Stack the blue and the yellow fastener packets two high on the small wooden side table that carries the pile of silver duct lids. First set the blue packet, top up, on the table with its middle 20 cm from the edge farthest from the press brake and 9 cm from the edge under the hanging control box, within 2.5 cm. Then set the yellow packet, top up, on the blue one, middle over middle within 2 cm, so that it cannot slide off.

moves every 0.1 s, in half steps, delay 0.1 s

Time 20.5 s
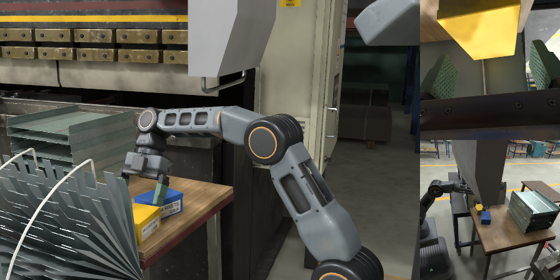C514 R457604504482588457593501463094e532556473

hold
R497514496500498498500
R495530495
R495542493
R497542494
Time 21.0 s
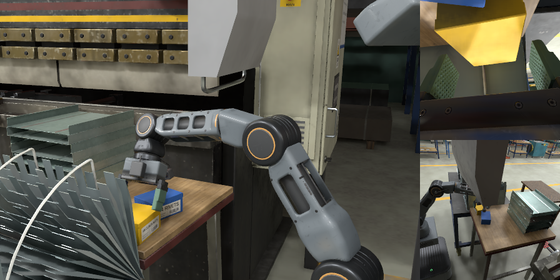C514 R456610503484588456593500464094e531556473

R497538496
R500530500500500500494
R500518500
R500512500
hold
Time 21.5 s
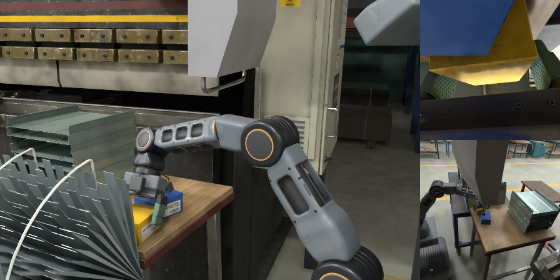C514 R456617502483588456593500464090e531557473

R500502500500500498494
hold
R500500500500500500494
hold
R500498502500500500494
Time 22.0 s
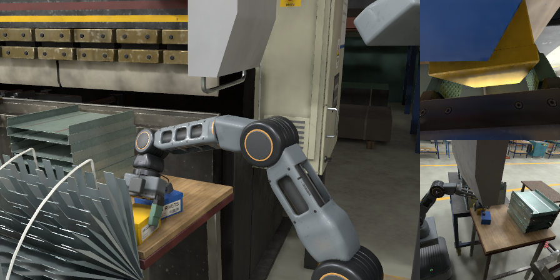C514 R456617502484588456593499465078e531557474

hold
R500500500500500500494
hold
R498496500
R494484501
R488466502500504500500
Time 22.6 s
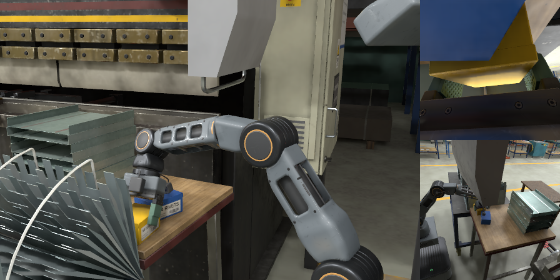C514 R455616502484588456593499465074e530557474

R481448507500508500500
R478434515500510502500
R482426531498514502500
R491424548498518500500
R505442566500520500500
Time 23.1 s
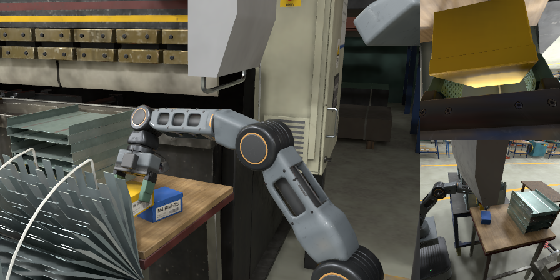C514 R451599509479588458589499454074e527561477

R523464578500522500500
R540488581500522500500
R549504576500520500500
R547512562500518500500
R543514548500514500500
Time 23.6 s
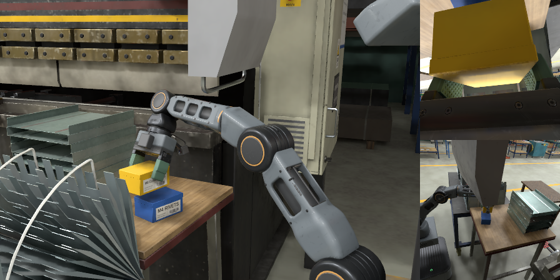C514 R461596529471588463578499437074e532563485

R535512531500510500500
R525508519500508500500
R513504508
hold
R500498500
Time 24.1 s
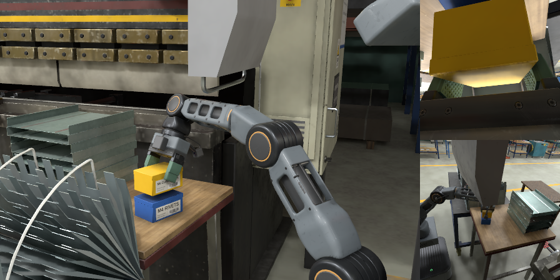C514 R466599534469588465574499433074e535561486

hold
R500500500
R500508500
R500516500500502502500
R500516500
R502512500
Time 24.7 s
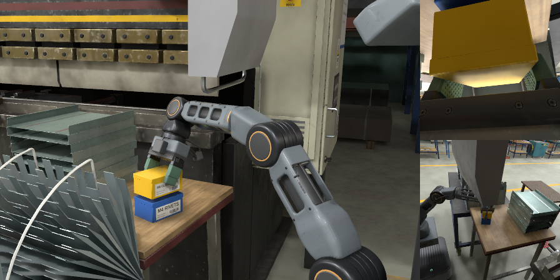C514 R466602534468588465574500432074e535561485

R500508500
R500506500500500500520
hold
hold
R500502500500500500500
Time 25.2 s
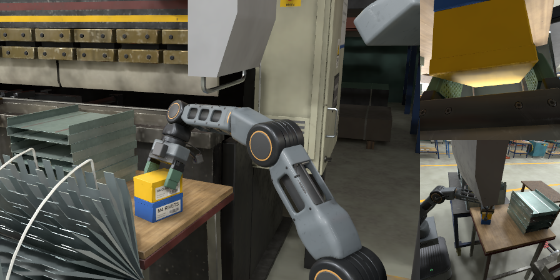C514 R466603534469588465574500432085e535561485

hold
hold
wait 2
R514494514
R528490530
R543486546
